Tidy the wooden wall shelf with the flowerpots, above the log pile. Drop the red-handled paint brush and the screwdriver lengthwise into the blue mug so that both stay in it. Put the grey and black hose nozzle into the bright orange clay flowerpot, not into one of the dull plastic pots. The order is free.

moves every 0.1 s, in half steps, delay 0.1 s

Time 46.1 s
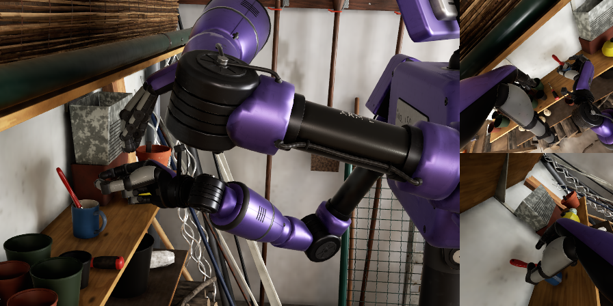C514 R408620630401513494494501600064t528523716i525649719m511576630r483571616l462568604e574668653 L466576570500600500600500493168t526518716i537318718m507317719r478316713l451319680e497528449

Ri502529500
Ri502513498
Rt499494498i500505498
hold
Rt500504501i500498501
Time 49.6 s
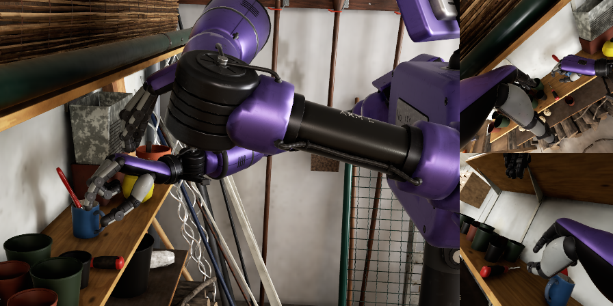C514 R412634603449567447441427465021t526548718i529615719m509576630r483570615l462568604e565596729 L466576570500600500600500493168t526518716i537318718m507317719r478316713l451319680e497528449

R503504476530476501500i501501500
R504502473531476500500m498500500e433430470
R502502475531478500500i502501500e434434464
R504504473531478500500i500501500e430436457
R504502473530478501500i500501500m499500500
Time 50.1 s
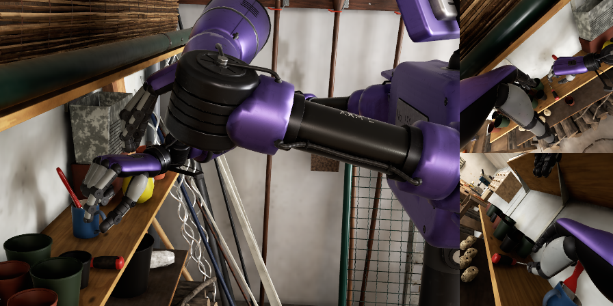C514 R413637596458579456454440435021t526549718i531615719m507576630r483570615l462568604e552576726 L466576570500600500600500493168t526518716i537318718m507317719r478316713l451319680e497528449

R506504469530476501500i500501500m499500500
R504504471530478501500m498500500
R503504469530478501500
R504502468530478501500i500501500m498500500
R504504468530478501500i501501500
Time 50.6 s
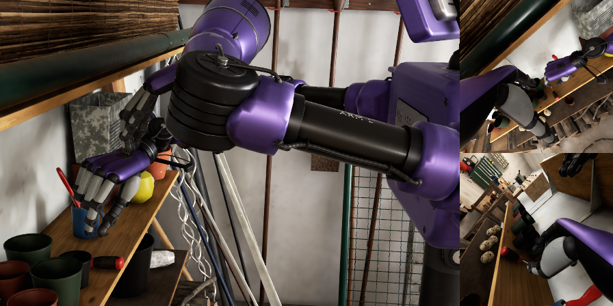C514 R414640589466589470472460413021t526549718i532614719m506577630r483570615l462568604e539562715 L466576570500600500600500493168t526518716i537318718m507317719r478316713l451319680e497528449

R504506468531478503500m498500500
R506508466531478503500i501501500m498500500
R504508468528480502500m498500500
R504510471527480501500
R505512475523484502500
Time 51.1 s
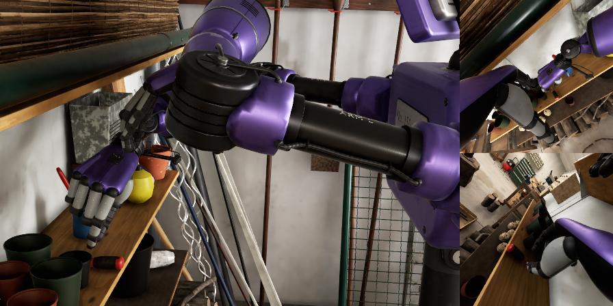C514 R414643582469594488492485402021t526549718i535615719m504577630r483570615l462568604e527552700 L466575570500600500600500493168t526518716i537318718m507317719r478316713l451319680e497528449

R503514479515488503500
R504510489510494502500m499500500
R505502496
hold
hold
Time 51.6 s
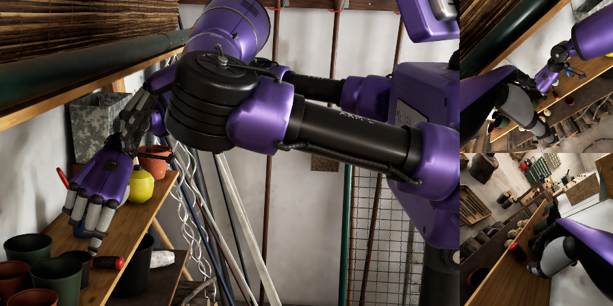C514 R414646580469595494498493400021t526549718i535615719m504576630r483570615l462568604e524549694 L466576570500600500600500493168t526518716i537318718m507317719r478316713l451319680e497528449

R504502499
R504522499
R506544500500502500500t500503500i499502500
R504550502
R503542500
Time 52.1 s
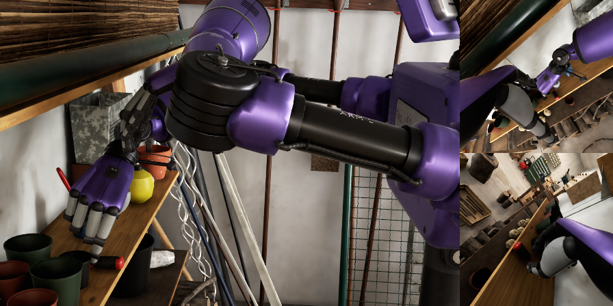C514 R414654580469595494497493400020t527551718i535616719m504576630r483570615l462568604e523553694 L466576570500600500600500493168t526518716i537318718m507317719r478316713l451319680e497528449

R503520500
Rt501502500i499505500
Rt502507498i500499499m499500497r500500497l501500498
Rt503515496i501490497m499499494r500500495l501501495
Rt503523494i502481495r500500495
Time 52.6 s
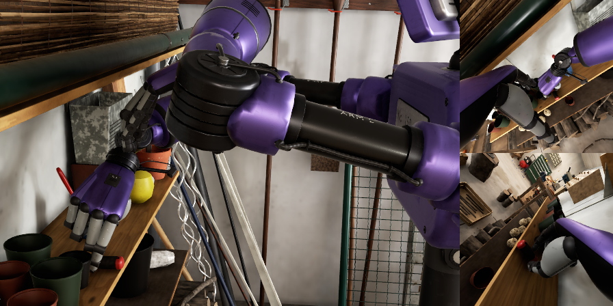C514 R414656580469595494497493400012t526558716i536615718m503576627r483571613l463569602e523554694 L466576570500600500600500493168t526518716i537318718m507317719r478316713l451319680e497528449

Rm500499494r500500495l501501496
Ri499489497m502499494r500501495l501501496
Rt503512496i496489497m503500494r500501495l501501496
R503488500t504513496m503500494r500501495l501501496
R503462503t505513496i496488497m503500495r500501495l500501496
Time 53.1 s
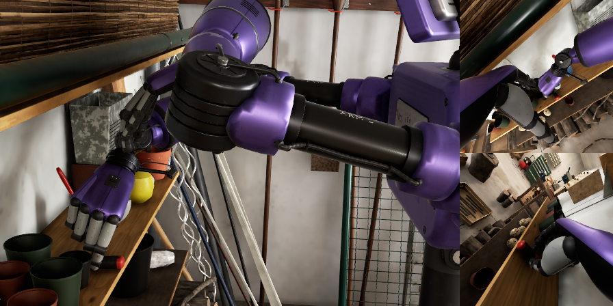C514 R414656580469595494497492400003t524564715i535611717m506575618r483571605l463571595e523554694 L466576570500600500600500493168t526518716i537318718m507317719r478316713l451319680e497528449

R504442507i498487496m503500495r499501495l500501496
R505440512t505514496i498486496m502501495r499501496l500501496
R505460512t504515496i499485496m502502496r499502497l500501497
R501482507i499485496m501502497r500502498l500502498
Rm501503498r500503498
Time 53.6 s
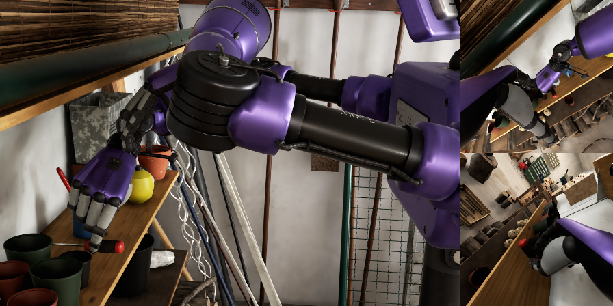C514 R415645582468595494497492400005t525563716i531610717m510577611r482573599l462573590e525549697 L467575570500600500600500493168t526518716i537318718m507317719r478316713l451319680e497528449

Rt503517495i500485496
Ri501485496m500501499
R505490503500500506500i501484496m501500500r499501499
R503480510502498514500
R500474518502496524500
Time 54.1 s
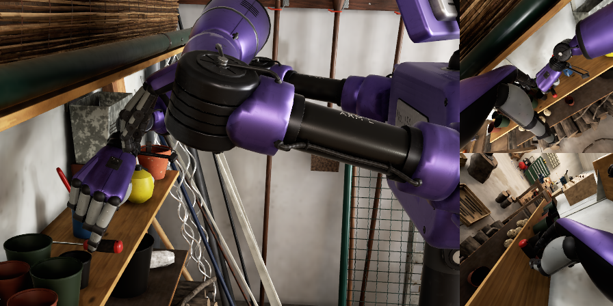C514 R414644583464593494498493400006t524563716i529610718m511579610r482575598l461574589e527548698 L466576570500600500600500493168t526518716i537318718m507317719r478316713l451319680e497528449

R499468524503494531500t503518494i501483495
R500468531503494534500
R500466534504492536500
R501468538504492536500
R499466540503494534500
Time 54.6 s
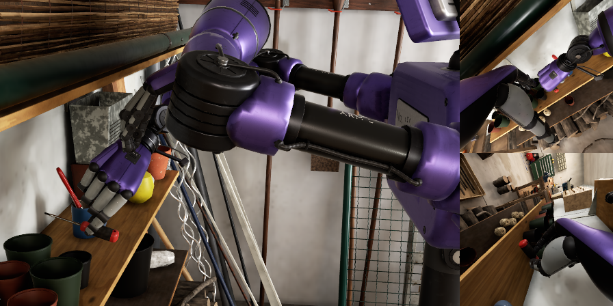C514 R411635591436577494505496400006t523563716i529610718m511579610r482575598l461574589e537542711 L466575570500600500600500493168t526518716i537318718m507317719r478316713l451319680e497528449

R498466541504494533500t503518495i502482495
R499462540504494533500
R502468537504496530500
R504474530503498526500
R507480518504498520500t503519494
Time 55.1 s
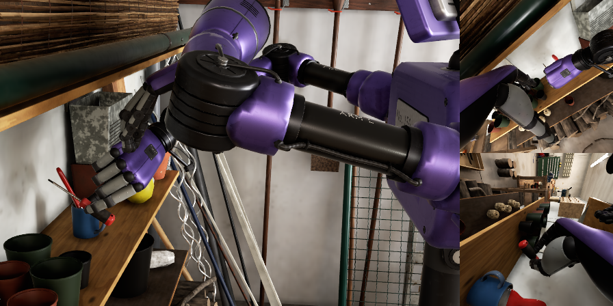C514 R409625602417554491511500401006t522563716i529609718m511579610r482575598l461574589e547538721 L466575570500600500600500493168t526518716i537318718m507317719r478316713l451319680e497528449

R506484516503500519500
R502484522502502522500e512584524
R503484534503502526500e518596527
R506482535502498530500e522588523
R495470544501498536500e529596522
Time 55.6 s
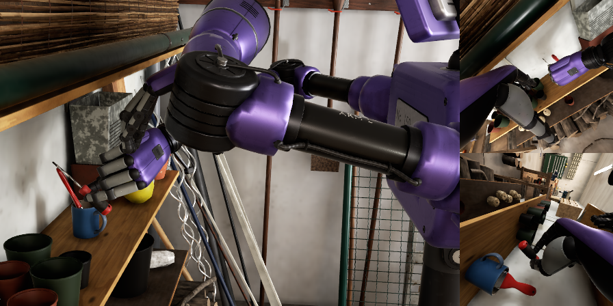C514 R406616612407535493510507401005t520563716i529609718m511579610r482575598l461574589e557559731 L466575570500600500600500493168t526518716i537318718m507317719r478316713l451319680e497527449

R504500536502498530500t508519494i501484495e519574510
R484470540502500537500e522590508
R497500537504498530500e513568500
R489486540503500534500
R494498534503500531500
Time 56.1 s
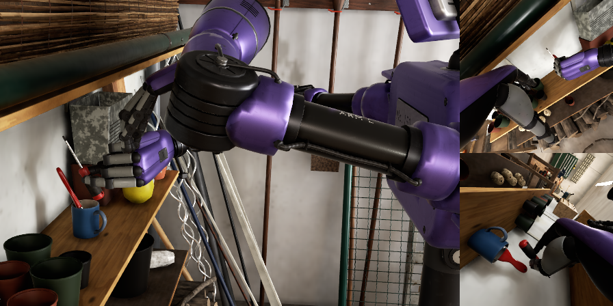C514 R404613623401510492509513401006t523563716i528609718m511579610r482575598l461574589e568578736 L466576570500600500600500493168t526518716i537318718m507317719r478316713l451319680e497528449

R490498537503502531500
R488508539504502533500
R485512538504502533500t504519494
R489518530505502527500e488558473
R493518519504502520500
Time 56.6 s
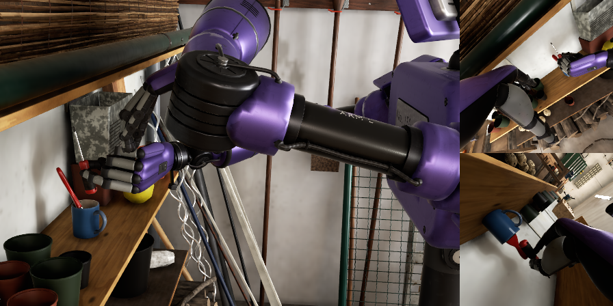C514 R400613633402484492505519402006t523563716i528609718m511579610r482575598l461574589e574595735 L466576570500600500600500493168t526518716i537318718m507317719r478316713l451319680e497528449

R498510507503502513500
hold
hold
hold
Rt503519494
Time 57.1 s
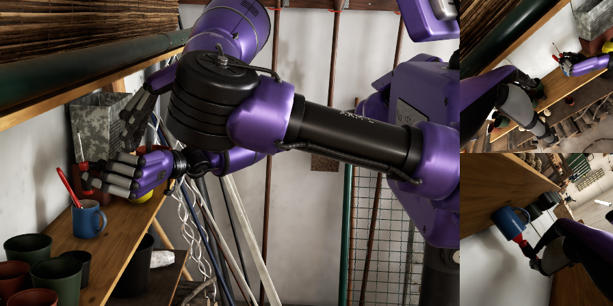C514 R399614634403478492503520402006t523563716i528609718m511579610r482575598l461574589e575599734 L466575570500600500600500493168t526518716i537318718m507317719r478316713l451319680e497528449

R503500497
R503500497
R505500496
hold
hold
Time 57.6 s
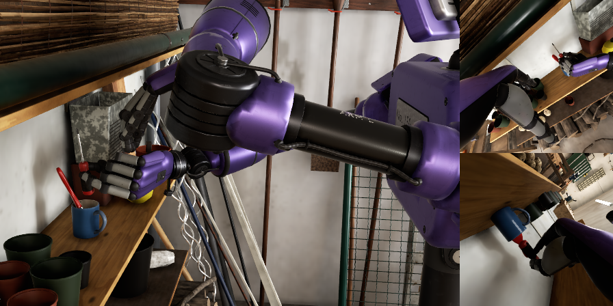C514 R399614634403478492503520402005t522563716i528609718m511579610r482575598l461574589e575600734 L466576570500600500600500493168t526518716i537318718m507317719r478316713l451319680e497528449

hold
R510520497493500501500
R516542494490500501500
R516558497494500502500
R508554501
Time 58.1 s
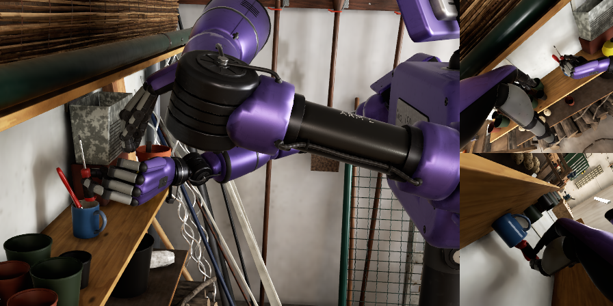C514 R401622634403478493504516401005t521563716i527609718m511579610r482575598l461574589e576605733 L466576570500600500600500493168t526518716i537318718m507317719r478316713l451319680e497528449

R507548499498500501500
R507536499
R506516500
R504504499
hold
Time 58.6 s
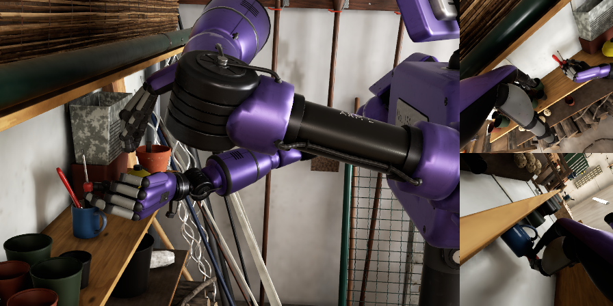C514 R401630634403477493504515401005t521563716i527609718m511579610r482575598l461574589e576609731 L466575570500600500600500493168t526518716i537318718m507317719r478316713l451319680e497528449

Rt503518494i503483495
Rt502514496i502487496
Rt501505499i501496499l501500500
Rt500499500i499501500l500500501
Rt501498500i500502500l500500501
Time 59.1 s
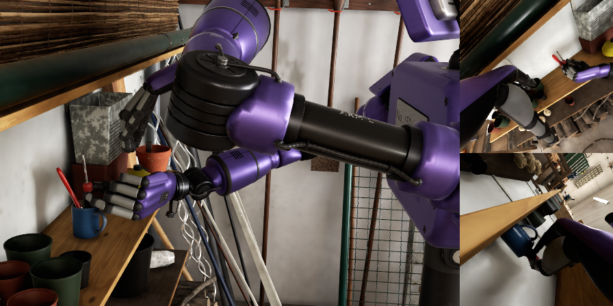C514 R401630634403478493503515401007t521562716i528610718m511579610r482575598l461574589e576609731 L466576570500600500600500493168t526518716i537318718m507317719r478316713l451319680e497528449

Rt501497500i500503500l501500500
Rt500496500i500504500l501500500
Rt502488501i499506501m500498508r501496505l502497504
Rt504489501m500499510r500496511l502494507
Rt504491501i499501501m500499510r500498508l501498506
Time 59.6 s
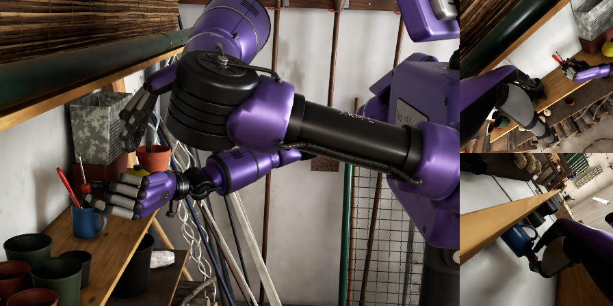C514 R401630634403478493504515401020t523551717i527617719m511577616r483572603l462570593e576608731 L466576570500600500600500493168t526518716i537318718m507317719r478316713l451319680e497528449

Rm500500504r500499505l502497506
R510498499t501498500i499499500m500500504r501500504l501498505e481506487
R533498501m500500504l501498505e502510496
R559496502t501499500r500500504e524510506
R585486505m499500504r499500504l501500503e543510516
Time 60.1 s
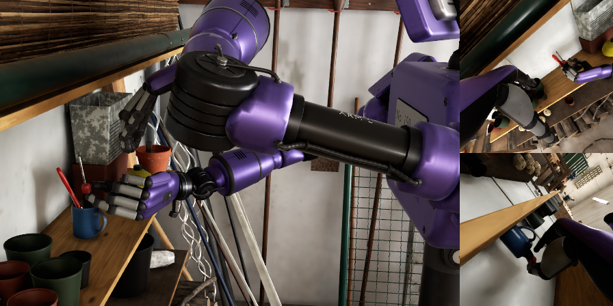C514 R407630634403478493504516401024t526547717i526618719m511577623r483571611l463567601e582610733 L466576570500600500600500493168t526518716i537318718m507317719r478316713l451319680e497528449

R598480501m499500504r499500504l501501502e554508520
R596474503m500500504r500500503l500501502e555506519
R585470502m500500504
R568474500
R548480499m500500502
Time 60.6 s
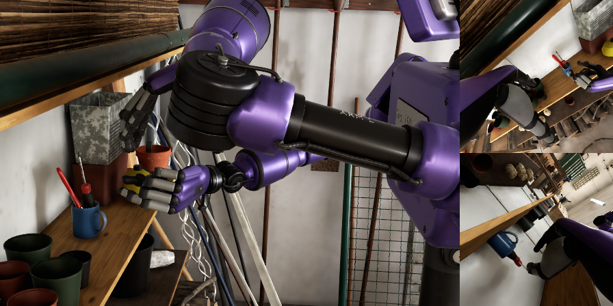C514 R430624635402479493504516401024t526547717i526618719m511576629r483571615l462568604e602610740 L466575570500600500600500493168t526518716i537318718m507317719r478316713l451319680e497528449

R526488499
Ri500499500m499500501
R503498500
Ri501499500
hold
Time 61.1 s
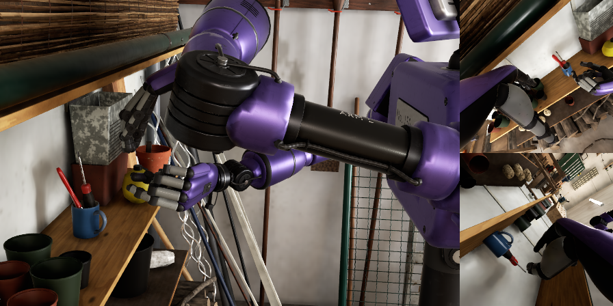C514 R433622635403478493504515401024t526547717i527618720m510576629r483571615l462568604e604610741 L466576570500600500600500493168t526518716i537318718m507317719r478316713l451319680e497528449

hold
hold
R503498500m499501501
hold
R504496499i500499500
Rm499500500
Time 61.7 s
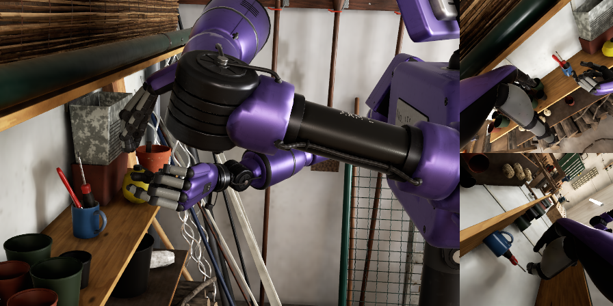C514 R433622635403478493504515401024t526547717i528618720m510576630r483571615l462568604e604610741 L466576570500600500600500493168t526518716i537318718m507317719r478316713l451319680e497528449

Ri500499500
R493498498500500494500i501499500m499500500
R472496495498502486500m498500500
R460494492498502478500i501500500
R463496490499500477500i501500500
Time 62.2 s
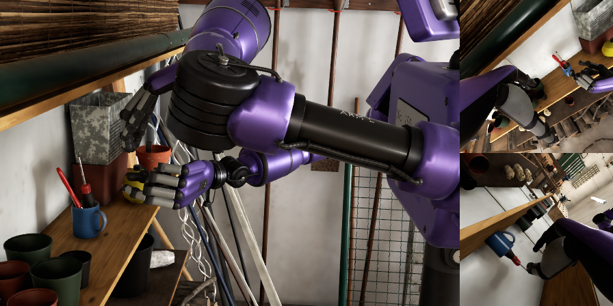C514 R427623635401486494504515401024t526547717i530617720m508576630r483571615l463568604e599609740 L466575570500600500600500493168t526518716i537318718m507317719r478316713l451319680e497528449

R468494490498500478500i502500500
R472496492499500480500i500500499m499500500
R475496489499500480500i499500500
R479496491499500483500i499500500m499500500
R483498489497500484500i500501500m499500500
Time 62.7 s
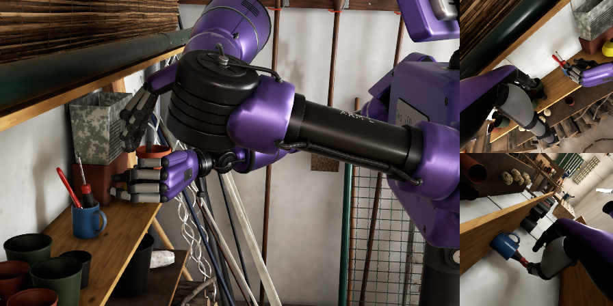C514 R418623634400503495505513401024t526547717i531617720m507576630r483571615l463568604e588599741 L466576570500600500600500493168t526518716i537318718m507317719r478316713l451319680e497528449

R485498489497500484500
R485498489500498484500m498500500
R485498489500498484500i500501500e425400492
R487500487498500486500e426400489
R490500485498500486500i500501500m498500500e428408482
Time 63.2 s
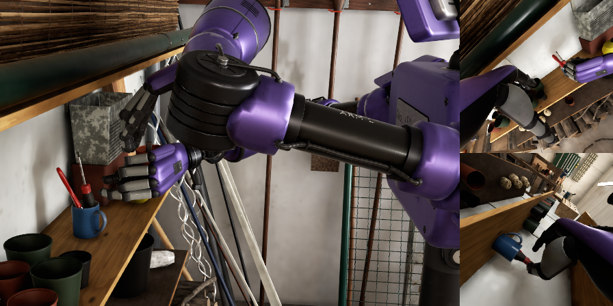C514 R412624634401515496506511401024t526547717i533617719m506576630r483571615l463568604e579584741 L466576570500600500600500493168t526518716i537318718m507317719r478316713l451319680e497528449

R493500485498500486500e429406481
R488498489498500486500i501500500m498500500e431408477
R491504486498498486500m498500500e430406473
R489502493498500486500e433408470
R485500497500502487500e431402461 Le497512500
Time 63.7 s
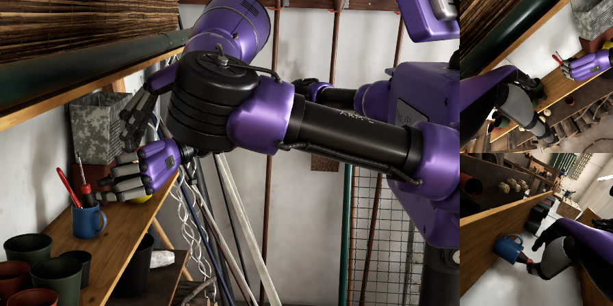C514 R408625632403526495507509401024t526547717i535617719m504576630r483571615l463568604e570566739 L466575570500600500600500493168t526518716i537318718m507317719r478316713l451319680e497528449

R480506498501502486500e425392454
R475506495501502486500e420392445
R469504497501502489500t500503500i499501500e420398439
R471512493e422432438
R475508495502502496500
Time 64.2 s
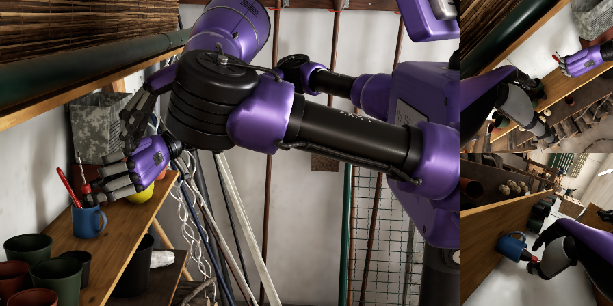C514 R400627632406533495507508401022t526549717i535618719m504576630r483571615l463568604e559547732 L466576569500600500600500493168t526518716i537318718m507317719r478316713l451319680e497528449

R491508495i499501500
hold
Ri499506500
Rt500504499i499500499m499500499r500500499l501500499
Rt500501500i499503500m499500500r500499500l501500500
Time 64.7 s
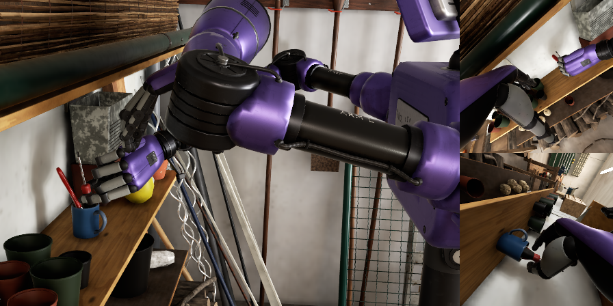C514 R398628632406534496507508401023t526550717i535622719m503576629r483571615l463568604e557545730 L466575570500600500600500493168t526518716i537318718m507317719r478316713l451319680e497528449

Rt500509500i499494500
Rt500508501
Rt500509501i499494500
R505500496t500502500i499493499m500501501r499500500
Rt500503500i499493500
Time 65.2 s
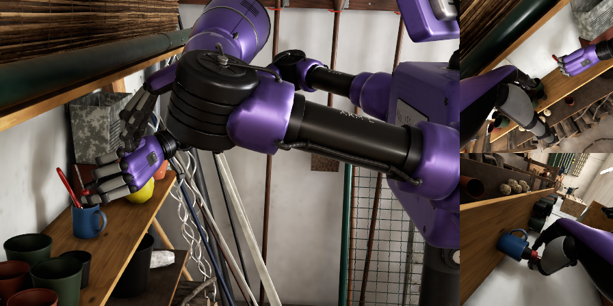C514 R398628632406535496507509401011t527560718i535619720m503575628r483570615l463568604e557545730 L466575570500600500600500493168t526518716i537318718m507317719r478316713l451319680e497528449

Ri499493500
Ri499493500
Ri499491499
Ri499490499
Ri499490499
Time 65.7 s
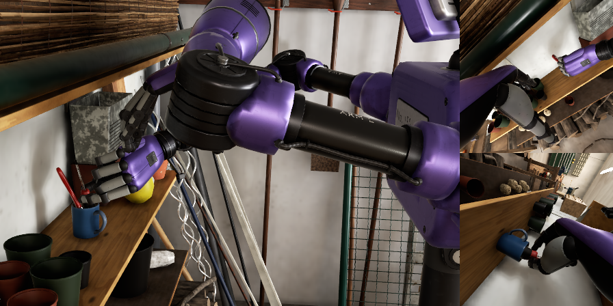C514 R398628632406535496507509401006t527562718i536613720m503574628r482570615l463568604e556545730 L466575570500600500600500493168t526518716i537318718m507317719r478316713l451319680e497528449

Ri499491499
Rt500507498i498497498m501502500r500501499l500500499
Rt501517495i498490495m503501496r500501495l501501496
Rt502524492i498482493m504499494l501501495
Rm503499494r500500495l502501496
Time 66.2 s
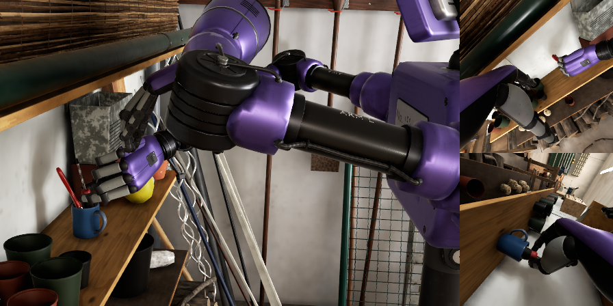C514 R398628632406535496507509401002t526565717i534611719m506575625r482571611l463569600e557545730 L466576570500600500600500493168t526518716i537318718m507317719r478316713l451319680e497528449

Ri498480494m502500494r500501495l501501496
Rt503518494m502500494r500501495l501501496
Rm502500495r500501495l500501496
Ri500480494m502500495r500501495l500501496
Rm501501495r500501495l500501496
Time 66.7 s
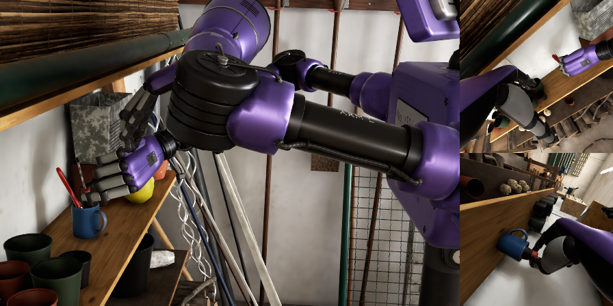C514 R398628632406535496507509401001t524566717i531611719m510575616r483571604l463571594e557545730 L466576570500600500600500493168t526518716i537318718m507317719r478316713l451319680e497528449

Ri500480494m501501496r500501495l500501496
R505502496m501502497r500501496l500501497
Rm501502498r499502497l500502497
hold
R505500496i501480494m500502498r499503499
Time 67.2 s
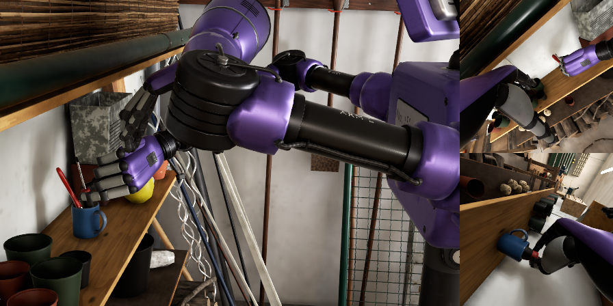C514 R398628632406535496507509401003t524566717i529611719m511578611r482573598l461574589e556546730 L466576570500600500600500493168t526518716i537318718m507317719r478316713l451319680e497528449

hold
R506500495498500501500
R512502498494500508500
R517504504487500516500t503519494r500501499e498564504
R520504512484500521500e506576508 Le496516498
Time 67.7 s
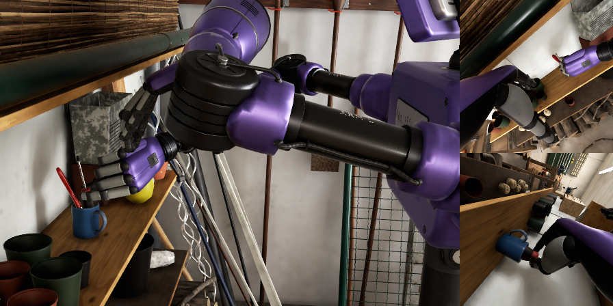C514 R399628632405530495507505400004t524565717i528611718m511579609r482575598l461574589e560553733 L466576569500600500600500493168t526518716i537318718m507317719r478316713l451319680e497528449

R520504515481498527500e507576505
R519504510480498530500e500574497
R518508509482498528500e496570493
R512506508483498527500t503519494
R511506509485500523500
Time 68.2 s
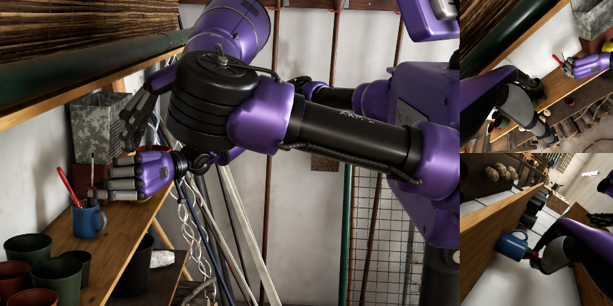C514 R403629635401507490509491401004t523566716i528611718m511579609r482576598l461574589e566571737 L466576570500600500600500493168t526518716i537318718m507317719r478316713l451319680e497528449

R511506507485500520500
R509506505488500520500
R508506504490500516500t502519494i503479494
R506502500495500509500
hold
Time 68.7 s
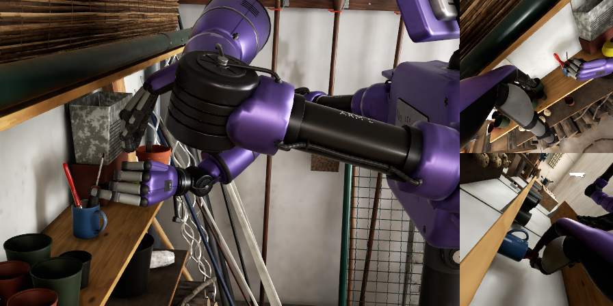C514 R404629636401492489512482402004t522566716i528611719m511579609r482576598l461574589e566579735 L466576570500600500600500493168t526518716i537318718m507317719r478316713l451319680e497528449

R503498500
hold
hold
hold
R501496502
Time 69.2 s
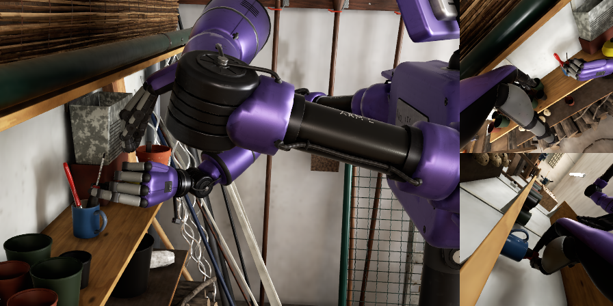C514 R404629636401492490512482402003t521566716i528611718m511579609r482576598l461574589e566579735 L466576570500600500600500493168t526518716i537318718m507317719r478316713l451319680e497528449

hold
hold
R503498500
hold
hold
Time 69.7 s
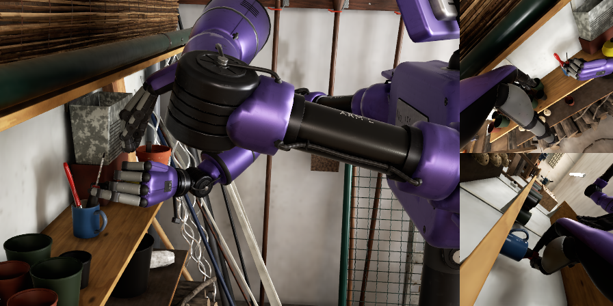C514 R404629637401492490512482402003t521565716i528611718m511579609r482576598l461574589e566579735 L466576570500600500600500493168t526518716i537318718m507317719r478316713l451319680e497528449

R497498497504502492500
R492498494509500479500
R491500492511500475500t502519494
R493506495509500477500
R497514497506500482500
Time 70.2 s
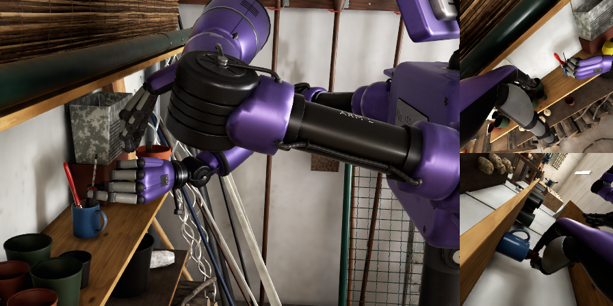C514 R401631636401508491508488401003t519566716i528610718m511579609r482576598l461574589e565573736 L466575569500600500600500493168t526518716i537318718m507317719r478316713l451319680e497528449

R502514499502500490500
R504510499502498496500
hold
R503496497500500500500
R503498497
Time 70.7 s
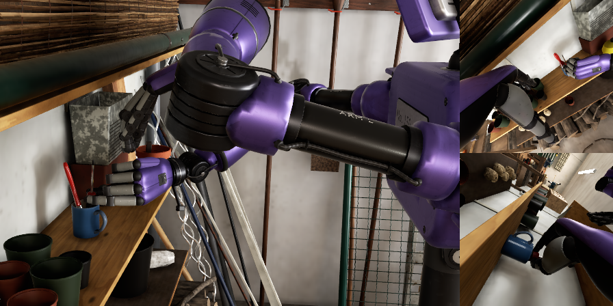C514 R401634636401513490509489401003t519566716i528610718m511579609r482576598l461574589e564571735 L466576570500600500600500493168t526518716i537318718m507317719r478316713l451319680e497528449

Rt504516495i502483495
Rt502507498i501493498
Rt500499500i500501500l500500501
Rt500498500i500502500l500500501
Rt500497500i500503500l501500500
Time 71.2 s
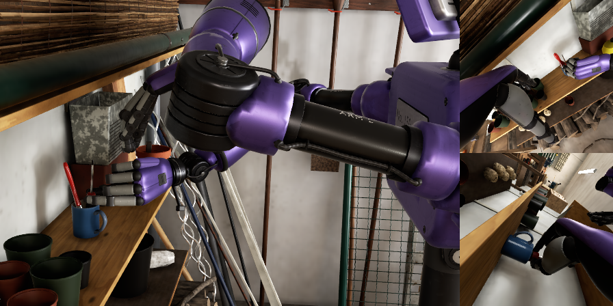C514 R401634636401513490508489401006t519564716i528613719m511579609r482576598l461574589e564571735 L466576570500600500600500493168t526518716i537318718m507317719r478316713l451319680e497528449

Rt500497500i500503500l501500500
Rt503486500i499508500m500498507r500496505l502497504
Rt505486501i499506501m500497512r500498505l500499506
Rt505489501i498502501m500498515r500497512l501498506
Rt504496501i499497501m500500511r500499508l502495507
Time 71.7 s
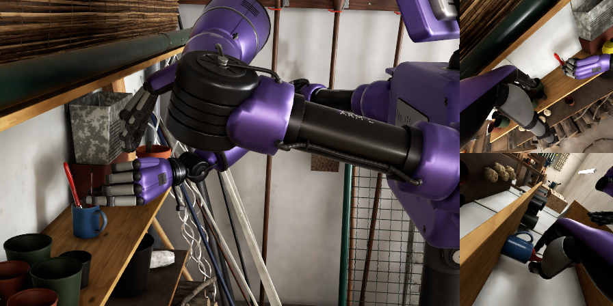C514 R401634636401513490508489401023t523549717i527620720m511576621r483573604l461572594e564571735 L466576570500600500600500493168t526518716i537318718m507317719r478316713l451319680e497528449

R506498498i499495500m500500504r500499504l502496506
R524494501m500500504r500500504l501498505
R551486504t501500500i499498499m500500504l500500503
R579478507r500500504l501500503
R594474510r500499503l501500503
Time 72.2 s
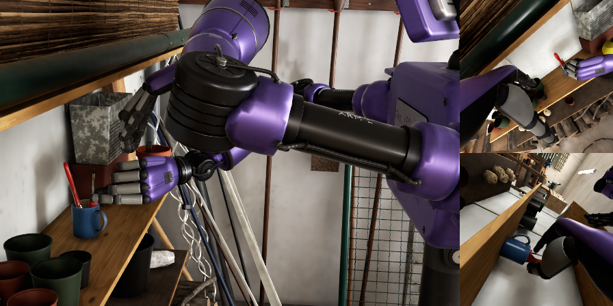C514 R410632637401513491508489401022t526548718i526616719m511576629r483572612l462567602e573571740 L466576570500600500600500493168t526518716i537318718m507317719r478316713l451319680e497528449

R594472510r500499503l501501502
R587474508
R569478505
R552482503i501500500m499500501
R528488500
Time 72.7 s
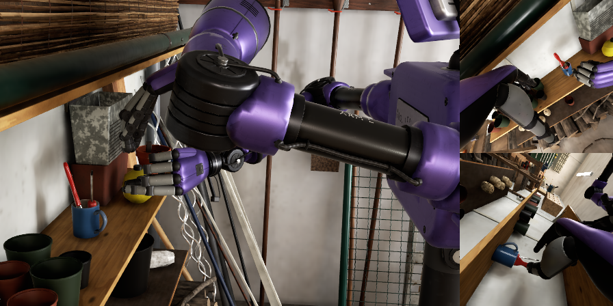C514 R431625639401513491508489401022t526548718i527616719m511576629r483571615l463568604e591570748 L466575570500600500600500493168t526518716i537318718m507317719r478316713l451319680e497528449

hold
Rm499500500
hold
R504498499
hold
